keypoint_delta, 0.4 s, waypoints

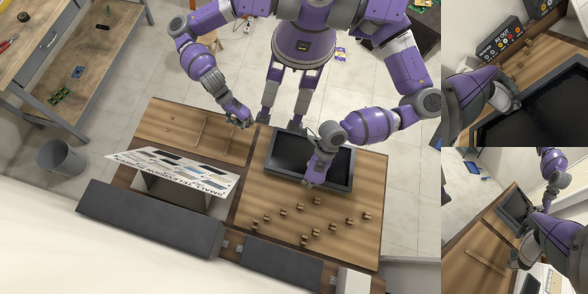R 13 887 452, -9 95 -30, 94 -1 -33, 17, tips 17 25 107, 17 69 108, 6 43 74, -10 40 66. L 265 936 251, 4 100 3, 33 -4 94, 10, tips 16 -34 124, 24 -60 124, 6 -59 125, -10 -43 56. Camera 1853, -6 92 38, 100 7 0

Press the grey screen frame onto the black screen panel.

R499501500505500498497500501t500500500i500500500m500500500r500500500 L496508495500500496507500516t502474489i498511496m499512493r500501500
